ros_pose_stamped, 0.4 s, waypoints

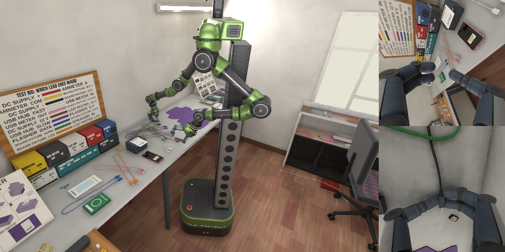R 552 -386 802, 23 -17 -96, 82 -50 29, 6, tips 0 -13 127, 12 11 131, -12 11 130. L 261 216 1038, 89 0 -45, -45 0 -89, 23, tips 0 21 129, 12 -19 130, -12 -19 130. Base. Camera 85 1298 1757, 6 -86 -50, -100 -8 2
right_pose: {position: {x: 0.5522, y: -0.3857, z: 0.8018}, orientation: {x: 0.863, y: 0.484, z: 0.061, w: 0.131}}
right_gripper: {position: 0.0063}
right_thumb: {thumb_x: 0.0000, thumb_y: -0.0128, thumb_z: 0.1274}
right_index: {index_x: 0.0115, index_y: 0.0106, index_z: 0.1306}
right_middle: {middle_x: -0.0115, middle_y: 0.0107, middle_z: 0.1305}
left_pose: {position: {x: 0.2615, y: 0.2164, z: 1.0384}, orientation: {x: -0.603, y: 0.602, z: -0.370, w: 0.369}}
left_gripper: {position: 0.0228}
left_thumb: {thumb_x: 0.0000, thumb_y: 0.0206, thumb_z: 0.1291}
left_index: {index_x: 0.0115, index_y: -0.0193, index_z: 0.1303}
left_middle: {middle_x: -0.0115, middle_y: -0.0193, middle_z: 0.1303}
base: {forward: 0.0000, left: 0.0000, turn_left: 0.000}

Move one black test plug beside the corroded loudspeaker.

right_pose: {position: {x: 0.5525, y: -0.3852, z: 0.8025}, orientation: {x: 0.863, y: 0.484, z: 0.061, w: 0.131}}
right_gripper: {position: 0.0129}
right_thumb: {thumb_x: 0.0000, thumb_y: -0.0166, thumb_z: 0.1276}
right_index: {index_x: 0.0115, index_y: 0.0148, index_z: 0.1310}
right_middle: {middle_x: -0.0115, middle_y: 0.0147, middle_z: 0.1309}
left_pose: {position: {x: 0.2690, y: 0.2011, z: 1.0281}, orientation: {x: -0.627, y: 0.599, z: -0.345, w: 0.358}}
left_gripper: {position: 0.0202}
left_thumb: {thumb_x: 0.0000, thumb_y: 0.0195, thumb_z: 0.1291}
left_index: {index_x: 0.0115, index_y: -0.0183, index_z: 0.1303}
left_middle: {middle_x: -0.0115, middle_y: -0.0183, middle_z: 0.1303}
base: {forward: 0.0000, left: 0.0001, turn_left: 0.000}
